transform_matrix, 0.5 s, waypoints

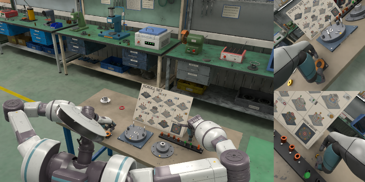R 760 -458 23, 2 0 -100, 100 1 2, 11, tips 24 36 134, 26 80 135, 8 54 93. L 632 117 23, 2 -2 -100, -86 52 -2, 28, tips 24 -25 134, 25 -92 135, 8 -54 93. Base. Camera -525 -457 1104, 83 25 -50, 29 -96 0
right matrix: -0.012 1.000 0.020 0.760 1.000 0.012 -0.001 -0.458 -0.002 0.020 -1.000 0.023; gripper: 0.011; thumb: 0.024 0.036 0.134; index: 0.026 0.080 0.135; middle: 0.008 0.054 0.093
left matrix: -0.516 -0.856 0.018 0.632 -0.856 0.516 -0.015 0.117 0.004 -0.024 -1.000 0.023; gripper: 0.028; thumb: 0.024 -0.025 0.134; index: 0.025 -0.092 0.135; middle: 0.008 -0.054 0.093
base: 0.000 0.000 0.000

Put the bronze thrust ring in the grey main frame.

right matrix: -0.012 1.000 0.020 0.760 1.000 0.012 0.003 -0.459 0.003 0.020 -1.000 0.023; thumb: 0.024 0.036 0.133; index: 0.026 0.081 0.135; middle: 0.009 0.054 0.093
left matrix: -0.516 -0.856 0.032 0.632 -0.857 0.515 -0.014 0.117 -0.004 -0.035 -0.999 0.016; gripper: 0.024; thumb: 0.024 -0.029 0.133; index: 0.025 -0.089 0.135; middle: 0.009 -0.054 0.094
